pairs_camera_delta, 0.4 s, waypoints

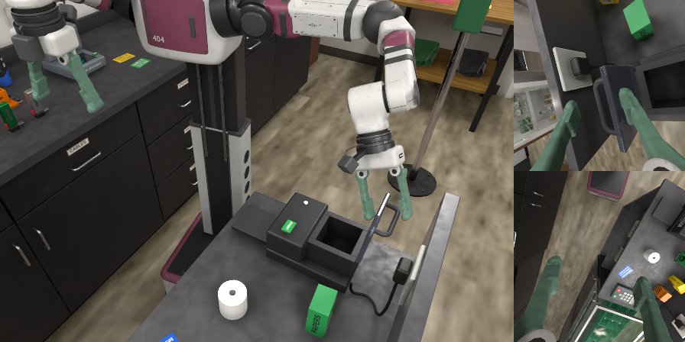R -325 -126 663, 0 75 66, 94 23 -26, 100. L 249 77 740, 22 96 14, -75 8 65, 57. Camera 770, 0 -75 -66

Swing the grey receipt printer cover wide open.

R: position x=+0 y=+0 z=+0 | L: position x=+2 y=+1 z=-1 rotation rx=-0.2 ry=+0.1 rz=-0.2 grip=-1
